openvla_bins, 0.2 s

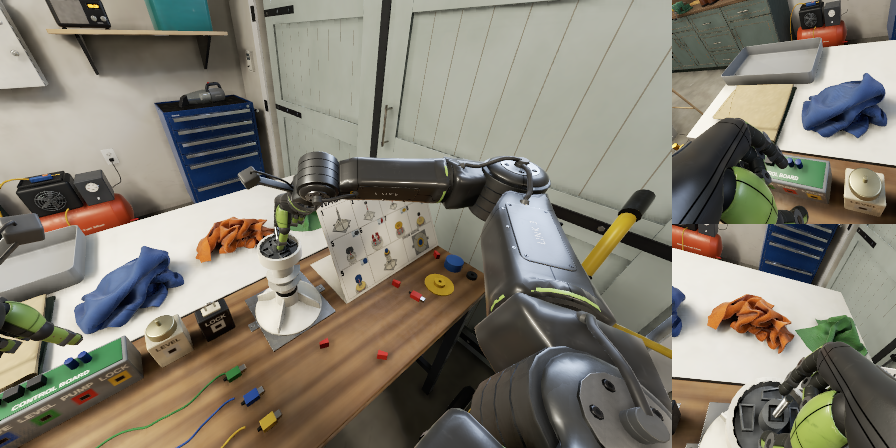R -128 29 576, -29 83 48, -29 -56 78, 26, tips 15 17 125, 15 72 126, 6 44 65, -10 41 58, -22 40 52. L -399 154 367, 10 58 81, 95 19 -25, 27, tips 15 -18 124, 15 -76 126, 7 -44 74, -9 -40 66, -22 -39 59. Base. Head -37 35. Camera 1402, 0 -81 -58

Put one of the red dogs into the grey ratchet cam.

132 108 116 128 128 128 62 128 131 128 128 127 128 128 129 132 127 129 131 127 128 129 128 128 128 128 128 128 71 128 128 128 128 128 128 128 128 128 128 128 128 128 128 128 128 128 128 128 128
